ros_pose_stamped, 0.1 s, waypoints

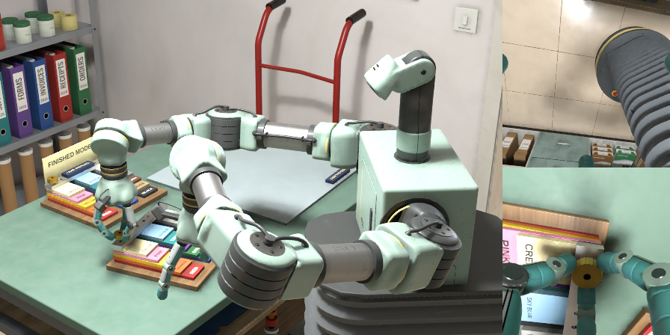R 636 -230 930, 0 0 -100, 71 -71 0, 23, tips 0 -19 146, 18 9 146, -18 10 146. L 429 151 1049, 0 0 -100, 0 -100 0, 142, tips 0 82 147, 71 -41 147, -71 -41 147. Base. Camera 369 1353 1840, -2 -90 -43, -100 3 -1
right_pose: {position: {x: 0.6357, y: -0.2302, z: 0.9301}, orientation: {x: -0.924, y: -0.382, z: -0.001, w: 0.000}}
right_gripper: {position: 0.0234}
right_thumb: {thumb_x: 0.0000, thumb_y: -0.0187, thumb_z: 0.1464}
right_index: {index_x: 0.0176, index_y: 0.0094, index_z: 0.1462}
right_middle: {middle_x: -0.0176, middle_y: 0.0104, middle_z: 0.1458}
left_pose: {position: {x: 0.4286, y: 0.1506, z: 1.0489}, orientation: {x: -1.000, y: 0.000, z: 0.001, w: 0.000}}
left_gripper: {position: 0.1421}
left_thumb: {thumb_x: 0.0000, thumb_y: 0.0820, thumb_z: 0.1466}
left_index: {index_x: 0.0711, index_y: -0.0410, index_z: 0.1465}
left_middle: {middle_x: -0.0711, middle_y: -0.0410, middle_z: 0.1465}
base: {forward: 0.0000, left: 0.0000, turn_left: 0.000}

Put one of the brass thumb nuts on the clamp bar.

right_pose: {position: {x: 0.6364, y: -0.2305, z: 0.9297}, orientation: {x: -0.927, y: -0.375, z: 0.001, w: 0.000}}
right_gripper: {position: 0.0088}
right_thumb: {thumb_x: 0.0000, thumb_y: -0.0145, thumb_z: 0.1444}
right_index: {index_x: 0.0106, index_y: 0.0064, index_z: 0.1432}
right_middle: {middle_x: -0.0116, middle_y: 0.0064, middle_z: 0.1428}
left_pose: {position: {x: 0.4281, y: 0.1503, z: 1.0493}, orientation: {x: -1.000, y: 0.000, z: 0.000, w: 0.000}}
base: {forward: 0.0004, left: 0.0005, turn_left: -0.001}
